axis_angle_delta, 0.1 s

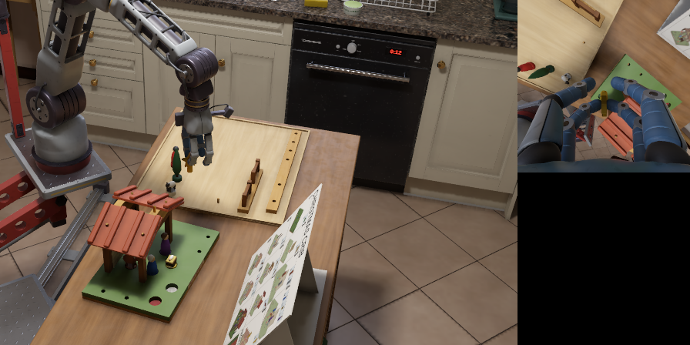R 480 -475 213, 1 0 -100, -24 -97 0, 21, tips 18 -19 147, 18 18 146, -18 10 144, -18 -10 144. Base. Camera -266 -1791 1253, 47 66 -58, 83 -55 5

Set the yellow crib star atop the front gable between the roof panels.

position: -5.1 -3.0 2.9; rotation: 0.00 0.02 1.00 21.0; gripper: 2.1; thumb: 0.0 0.0 0.0; index: 0.0 0.0 0.0; middle: 0.0 -0.8 -0.4; ring: 0.0 0.8 -0.4
base: 0.0 0.0 0.0
